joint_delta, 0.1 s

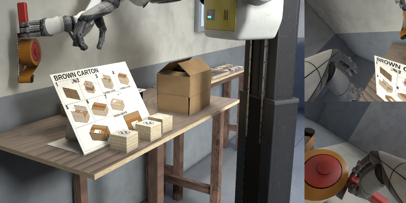R joints 86 68 -121 97 -39 -49 65, 786 -338 399, 87 -49 -9, 49 87 1, 16, tips 16 33 134, 26 65 135, 7 65 135, -12 63 132. L joints 81 32 -77 118 47 -100 108, 599 -32 368, 2 0 -100, -99 -13 -2, 39, tips 14 -23 134, 24 -78 136, 7 -79 135, -11 -79 131. Torso joints 840. Base. Camera 879 1236 485, -36 -90 -24, -93 37 0

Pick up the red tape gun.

R534566497594523496448485t500530488i497486495m500491496r500494498 L500499499500499500501500t500500500i500500500m500501500r500500500 B500500500
